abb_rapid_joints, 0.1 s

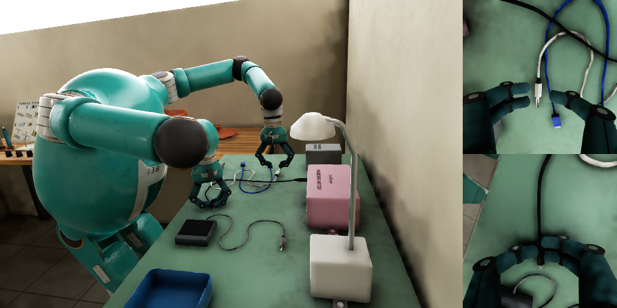R joints 100 41 -86 128 76 -80 75, 311 -33 0, 0 0 -100, 82 58 0, 3, tips 0 -10 127, 12 9 130, -12 11 131. L joints 106 67 -91 110 92 -72 59, 477 190 40, 1 0 -100, -100 10 -1, 26, tips 0 22 129, 12 -21 131, -12 -22 130. Torso joints 421. Base. Camera 608 -782 434, -27 91 -32, 96 25 -9
T_ROB_R: MoveAbsJ [99.6,40.9,-86.2,128.1,76.1,-80.4,74.8], vmax, fine, tool0;
T_ROB_R: g_MoveTo 3.4;
T_ROB_R: Set_thumb [0.0,-10.4,126.9];
T_ROB_R: Set_index [11.5,9.4,130.3];
T_ROB_R: Set_middle [-11.5,10.8,130.5];
T_ROB_L: MoveAbsJ [105.6,67.2,-90.6,109.6,91.6,-71.9,59.5], vmax, fine, tool0;
T_ROB_L: g_MoveTo 26.5;
T_ROB_L: Set_thumb [0.0,22.1,129.5];
T_ROB_L: Set_index [11.5,-21.3,130.5];
T_ROB_L: Set_middle [-11.5,-21.5,130.2];
Set_torso [421.0];
Set_base [0.0,0.0,0.0];

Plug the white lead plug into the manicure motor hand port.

T_ROB_R: g_MoveTo 0.0;
T_ROB_R: Set_thumb [0.0,4.9,116.8];
T_ROB_R: Set_index [11.5,-5.9,120.8];
T_ROB_R: Set_middle [-11.5,-4.5,121.0];
T_ROB_L: MoveAbsJ [104.8,67.4,-90.8,109.5,91.0,-71.2,59.5], vmax, fine, tool0;
T_ROB_L: g_MoveTo 25.9;
T_ROB_L: Set_index [11.5,-21.1,130.4];
T_ROB_L: Set_middle [-11.5,-21.9,131.0];
Set_base [0.1,0.0,0.0];
